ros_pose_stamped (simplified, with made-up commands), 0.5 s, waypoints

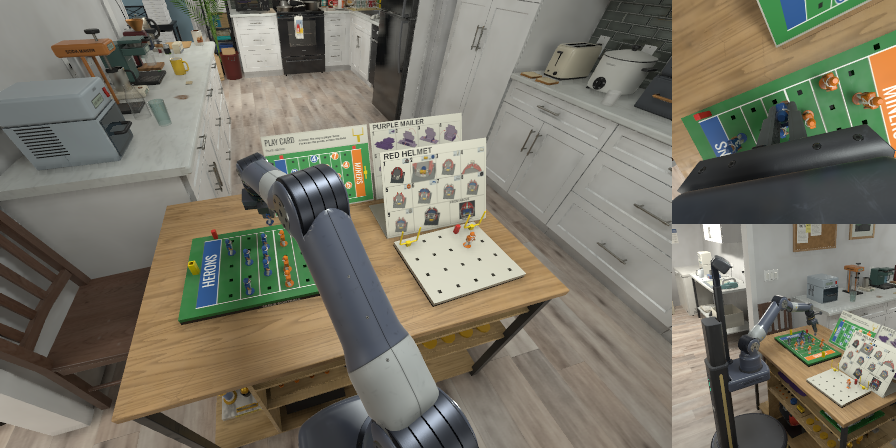R 720 178 136, 33 -3 -95, -9 -100 0, 14. Base. Head -14 44. Camera 22 134 726, 70 -18 -69, -25 -97 0
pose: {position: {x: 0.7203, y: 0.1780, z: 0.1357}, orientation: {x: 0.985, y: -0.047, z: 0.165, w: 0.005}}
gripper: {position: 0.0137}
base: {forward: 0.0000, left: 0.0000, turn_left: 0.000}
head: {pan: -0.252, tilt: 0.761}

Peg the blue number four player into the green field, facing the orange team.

pose: {position: {x: 0.7346, y: 0.2078, z: 0.0907}, orientation: {x: 0.985, y: -0.007, z: 0.174, w: 0.000}}
gripper: {position: 0.0000}
